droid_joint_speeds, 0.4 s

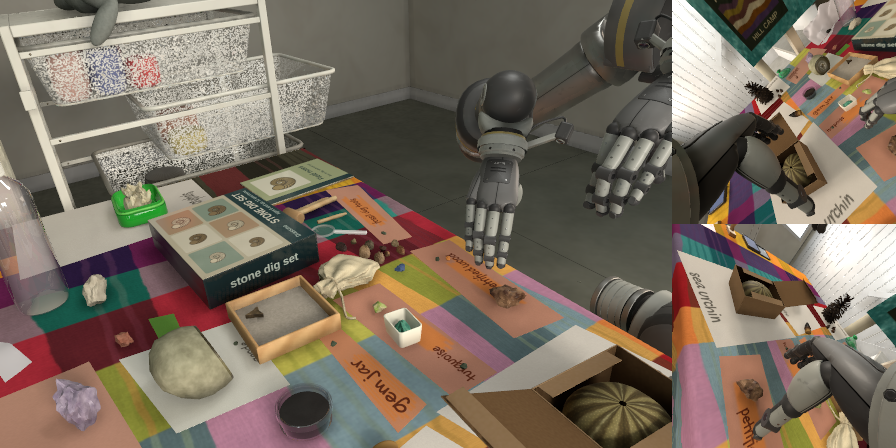R joints 64 45 -25 137 52 -87 18, 594 -139 94, -1 1 -100, 80 60 0, 81, tips 13 -10 103, 18 89 104, 3 90 105, -11 90 102, -24 88 86. L joints 143 31 -85 132 69 -98 98, 598 24 234, 0 0 -100, -100 0 0, 81, tips 13 10 103, 18 -89 104, 3 -90 105, -11 -90 102, -24 -88 86. Torso joints 84. Camera 1080 311 475, -40 -79 -47, -86 50 -9

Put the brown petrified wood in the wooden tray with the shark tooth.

[0.08, -0.04, -0.17, -0.02, -0.06, 0.02, -0.01, 0.00, 0.000, 0.000, 0.000, 0.000, 0.000, 0.000, 0.000, 0.000, 0.000, 0.000, 0.000, 0.000, 0.000, 0.000, 0.000, -0.01, 0.00, -0.01, 0.00, -0.01, 0.01, 0.00, 0.00, 0.000, 0.000, 0.000, 0.000, 0.000, 0.000, 0.000, 0.000, 0.000, 0.000, 0.000, 0.000, 0.000, 0.000, 0.000, 0.002]
